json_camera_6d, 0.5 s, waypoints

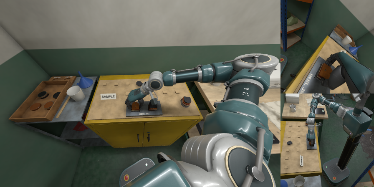R -29 78 578, 1 63 78, -100 4 -2, 47, tips 15 16 124, 24 78 125, 7 79 125, -10 42 56, -22 41 51. Base. Head -27 51. Camera 562, 0 -63 -78
{"arm": {"position": [-0.029, 0.078, 0.578], "rotation": [0.045, 0.774, -0.631, -0.999, 0.038, -0.024], "gripper": 0.047, "thumb": [0.015, 0.016, 0.124], "index": [0.024, 0.078, 0.125], "middle": [0.007, 0.079, 0.125], "ring": [-0.010, 0.042, 0.056], "little": [-0.022, 0.041, 0.051]}, "base": [0.000, 0.000, 0.000], "head": [-0.471, 0.887]}

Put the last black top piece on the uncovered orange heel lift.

{"arm": {"position": [-0.030, 0.073, 0.571], "rotation": [0.045, 0.774, -0.631, -0.999, 0.038, -0.024], "gripper": 0.054, "thumb": [0.015, 0.012, 0.124], "index": [0.024, 0.082, 0.125], "middle": [0.007, 0.082, 0.125], "ring": [-0.010, 0.041, 0.064], "little": [-0.021, 0.039, 0.057]}, "base": [0.000, 0.000, 0.000], "head": [-0.471, 0.887]}
